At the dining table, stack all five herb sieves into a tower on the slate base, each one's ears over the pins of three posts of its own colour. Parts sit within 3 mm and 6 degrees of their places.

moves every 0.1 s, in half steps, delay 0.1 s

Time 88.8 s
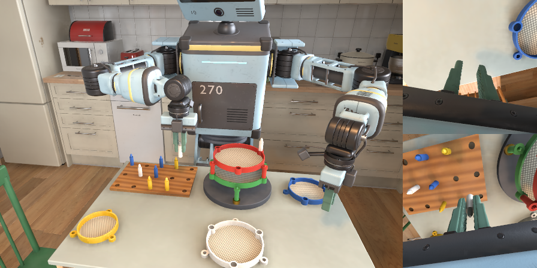C524 R488604450500600501599500487012e417552479 L587621398500600500561500579026e633551458

R587474452e584480451
R588482452497502499500
R588482450
R588482450
R588480450
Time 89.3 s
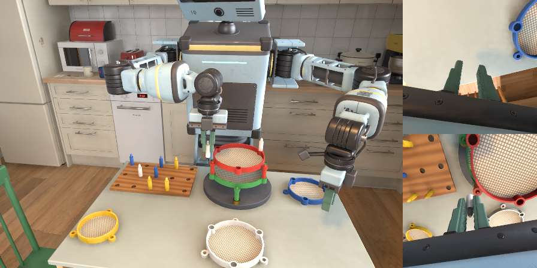C524 R511598436500600500599500486012e441548467 L587621398500600500561500579026e633551458

R586486451
R579492455
R558506468
R533516480
R512514491
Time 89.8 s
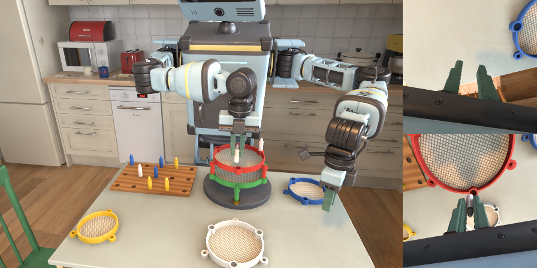C524 R529597426500600500599500486012e462547464 L587621398500600500561500579026e633551458

R501506497
hold
hold
R500506500
R501514502
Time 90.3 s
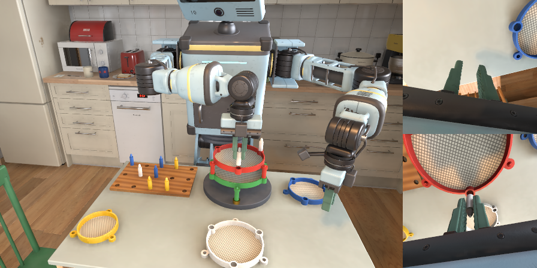C524 R530598426500600500599500486012e462548464 L587621398500600500562500579026e633551458

R501516502
R501514502
R500514500
R500516500
R500516500
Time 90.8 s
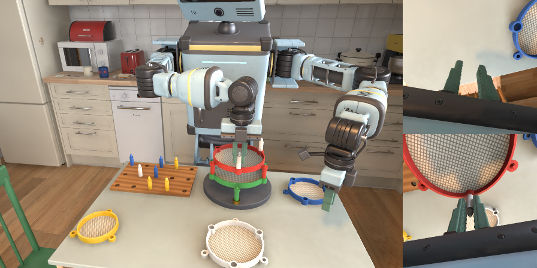C524 R530603426500600500599500486012e462550464 L587621398500600500561500579026e633551458

R500514500
R500508500
hold
hold
R500500500500500500518
hold
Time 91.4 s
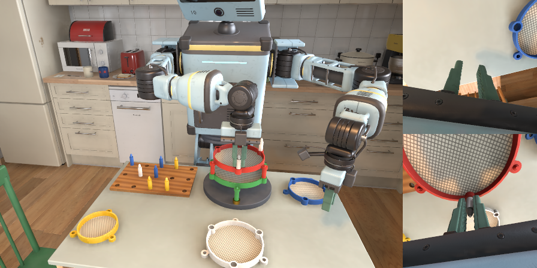C524 R530605426500600500599500486012e462551464 L587621398500600500561500579026e633551458

hold
hold
hold
hold
R500476500
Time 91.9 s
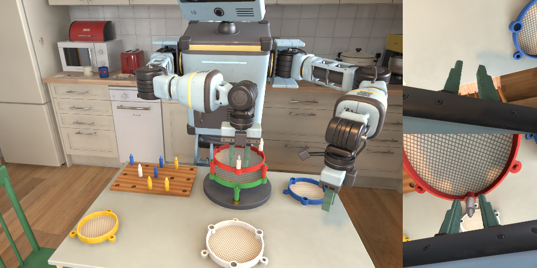C524 R530605426500600500599500486030e462551464 L587621398500600500561500579026e633551458

R500450500
R498422501
R494404502
R486396503
R477400507
